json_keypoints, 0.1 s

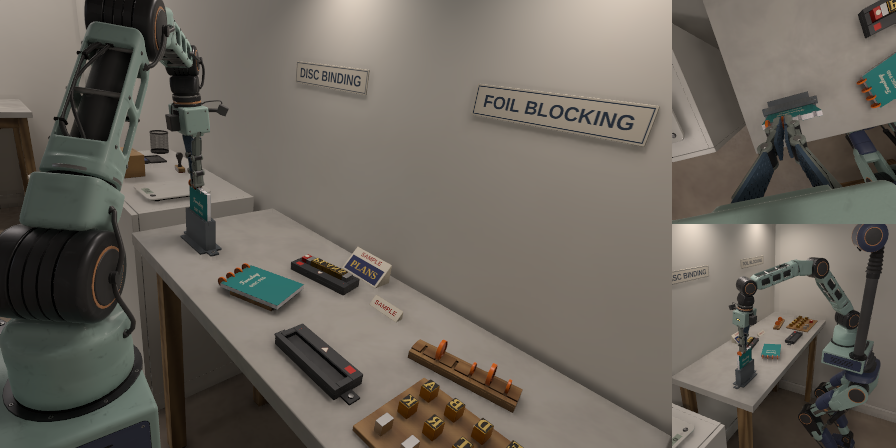R 360 500 178, 10 1 -99, 8 -100 0, 4. Base. Camera 13 -504 491, 59 72 -37, 80 -60 10
{"arm": {"points": [347.5, 499.2, 297.4, 358.8, 511.9, 178.0, 360.7, 488.4, 178.0]}, "base": [0.0, 0.0, 0.000]}

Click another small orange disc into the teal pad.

{"arm": {"points": [347.6, 499.5, 296.9, 358.2, 519.4, 177.5, 361.3, 481.0, 177.6]}, "base": [0.0, -0.2, 0.000]}
